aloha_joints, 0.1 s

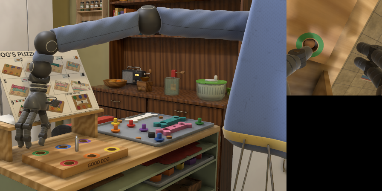R joints 96 -10 -108 63 -64 20 58, 805 343 972, -7 20 -98, -32 92 21, 81, tips 0 -52 177, 15 51 178, -15 51 178. Torso joints 770. Base. Camera -244 1116 1338, 58 -80 -15, -81 -59 1
[1.673, -0.179, -1.890, 1.093, -1.123, 0.356, 1.009, 0.53, 0.000, -0.052, 0.177, 0.015, 0.051, 0.178, -0.015, 0.051, 0.178, 0.770, 0.000, 0.000, 0.000]

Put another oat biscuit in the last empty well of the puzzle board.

[1.669, -0.179, -1.891, 1.090, -1.120, 0.354, 1.007, 0.53, 0.000, -0.053, 0.176, 0.015, 0.050, 0.178, -0.015, 0.050, 0.178, 0.769, 0.000, 0.000, 0.000]
